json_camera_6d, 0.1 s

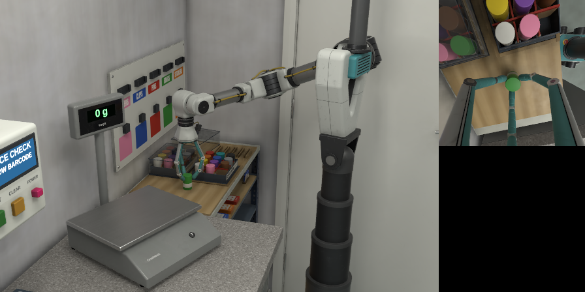R -122 113 2047, 0 94 35, 47 31 -83, 33, tips 0 -20 200, 21 12 200, -21 12 200. Base. Camera 878, 0 -94 -35
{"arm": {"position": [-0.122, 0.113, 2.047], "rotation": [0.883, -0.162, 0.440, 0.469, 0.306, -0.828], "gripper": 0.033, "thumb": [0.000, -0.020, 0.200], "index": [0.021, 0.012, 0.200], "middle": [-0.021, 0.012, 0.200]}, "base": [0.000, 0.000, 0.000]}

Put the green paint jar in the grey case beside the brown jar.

{"arm": {"position": [-0.120, 0.099, 2.043], "rotation": [0.883, -0.162, 0.441, 0.469, 0.307, -0.828], "gripper": 0.018, "thumb": [0.000, -0.015, 0.199], "index": [0.016, 0.009, 0.198], "middle": [-0.017, 0.010, 0.199]}, "base": [0.000, 0.000, 0.000]}
